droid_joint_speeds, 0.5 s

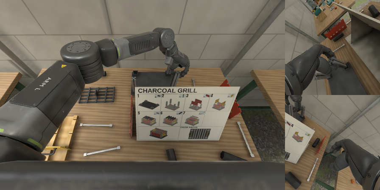R joints 130 126 -101 129 80 -85 7, 241 -499 1102, 0 0 -100, 100 -9 0, 40, tips 15 19 125, 24 74 125, 6 74 125, -10 40 66, -22 39 59. L joints 80 -6 -92 50 105 -53 -41, 491 -180 962, 0 2 -100, 0 100 2, 19, tips 15 -28 124, 24 -62 125, 6 -62 125, -10 -43 56, -22 -42 51. Torso joints 379. Base. Head 0 58. Camera 60 -4 1456, 53 0 -85, 0 -100 0

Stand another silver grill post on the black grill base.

[0.00, 0.00, 0.00, 0.00, 0.00, 0.00, 0.00, 0.58, 0.000, 0.000, 0.000, 0.000, 0.000, 0.000, 0.000, 0.000, 0.000, 0.000, 0.000, 0.000, 0.000, 0.000, 0.000, -0.06, -0.03, 0.01, -0.10, -0.01, 0.00, -0.08, 0.96, 0.000, 0.000, 0.000, 0.000, 0.000, 0.000, 0.000, 0.000, 0.000, 0.000, 0.000, 0.000, 0.000, 0.000, 0.000, 0.000, 0.000, 0.000, 0.000, 0.00, 0.00]
